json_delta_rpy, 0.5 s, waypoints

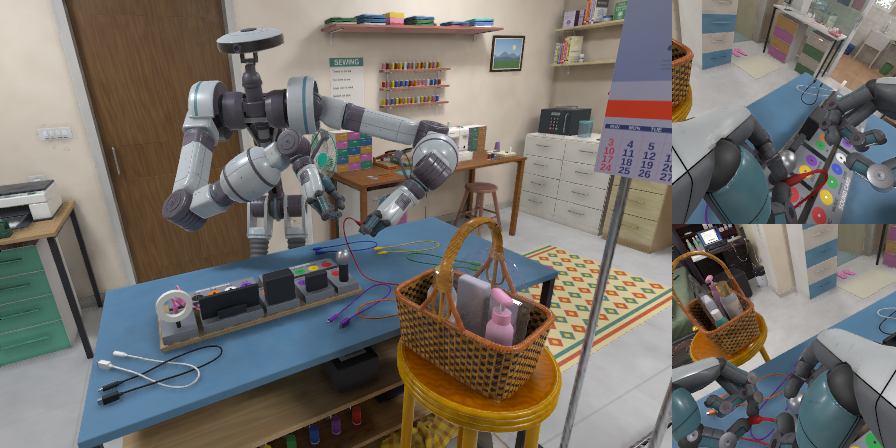R 559 355 226, -6 66 -75, 96 -17 -23, 9, tips 24 37 133, 26 79 135, 9 54 93. L 560 417 179, -32 -68 -66, -95 24 21, 0, tips 24 -44 133, 27 -69 136, 9 -56 79. Base. Camera 1573 432 576, -93 -9 -35, -8 100 -4

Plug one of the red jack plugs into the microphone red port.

{"right": {"position": {"x": -0.2, "y": 2.0, "z": -2.0}, "rotation": {"roll": 0.1, "pitch": -0.1, "yaw": -0.5}, "grip": 0.07, "thumb": {"thumb_x": -0.2, "thumb_y": 0.5, "thumb_z": -0.4}, "index": {"index_x": 0.0, "index_y": 0.0, "index_z": -0.1}, "middle": {"middle_x": 0.0, "middle_y": 0.0, "middle_z": 0.1}}, "left": {"position": {"x": -0.5, "y": -20.1, "z": 10.0}, "rotation": {"roll": -4.3, "pitch": 1.9, "yaw": 4.7}, "thumb": {"thumb_x": 1.0, "thumb_y": -6.7, "thumb_z": -3.0}, "index": {"index_x": 1.2, "index_y": 6.7, "index_z": -3.5}, "middle": {"middle_x": 0.0, "middle_y": 0.0, "middle_z": -0.1}}, "base": {"forward": 0.1, "left": -0.1, "turn_left": 0.0}}
